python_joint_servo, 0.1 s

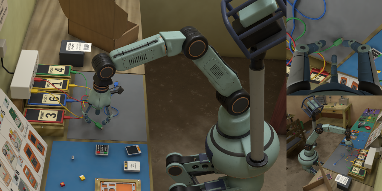R joints -18 20 72 -7 72 -69, 564 149 43, 6 -3 -100, 3 100 -3, 50, tips 0 -33 147, 28 16 147, -29 16 147. Torso joints 20. Base. Camera 556 1529 1227, -9 -79 -61, -99 5 9
arm.servo_j([-0.310, 0.353, 1.252, -0.127, 1.252, -1.205])
arm.gripper.move(0.050)
arm.move_thumb(0.000, -0.033, 0.147)
arm.move_index(0.028, 0.016, 0.147)
arm.move_middle(-0.029, 0.016, 0.147)
torso.move(0.020)
base.move(0.000, 0.000, 0.000)

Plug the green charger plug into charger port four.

arm.servo_j([-0.307, 0.362, 1.251, -0.126, 1.244, -1.219])
